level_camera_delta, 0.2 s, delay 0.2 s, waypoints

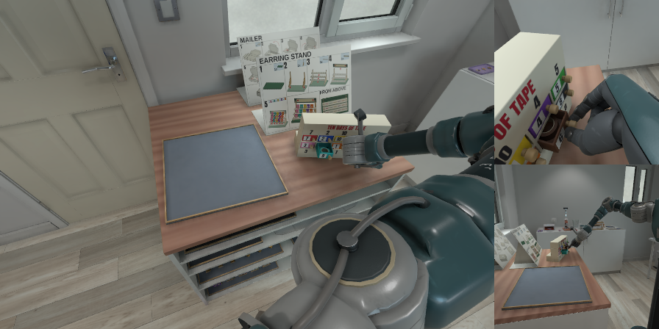R 394 534 536, 3 77 64, 100 0 -5, 0, tips 15 36 124, 16 56 126, 6 44 68, -10 40 60, -21 40 55. Base. Head -50 48. Camera 1422, 0 74 67, 100 0 0

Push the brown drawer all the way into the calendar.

R498500494500500500500t504527488i506472486m500500496r500501497l500501498 B500500501 E502500
